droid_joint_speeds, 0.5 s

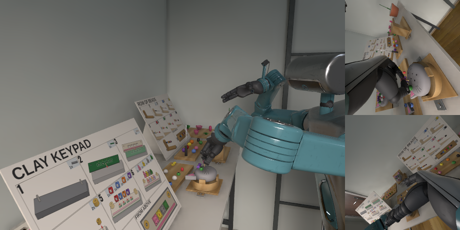R joints 96 52 -16 144 79 -86 149, 478 -127 313, 30 95 -12, 86 -32 -39, 96, tips 15 -12 123, 21 106 124, 4 106 125. L joints 131 41 -97 124 66 -55 12, 579 70 83, 49 15 -86, -30 95 0, 0, tips 18 -35 106, 19 -56 108, 7 -44 65. Torso joints 62. Camera 451 915 408, 27 -95 -18, -96 -27 0

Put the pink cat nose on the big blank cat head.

[0.00, 0.00, 0.00, 0.00, 0.00, 0.00, 0.00, 0.00, 0.000, 0.000, 0.000, 0.000, 0.000, 0.000, 0.000, 0.000, 0.000, -0.18, 0.17, 0.05, 0.14, -0.35, 0.20, 0.20, 1.00, 0.000, 0.000, 0.000, 0.000, 0.000, 0.000, 0.000, 0.000, 0.000, 0.000]
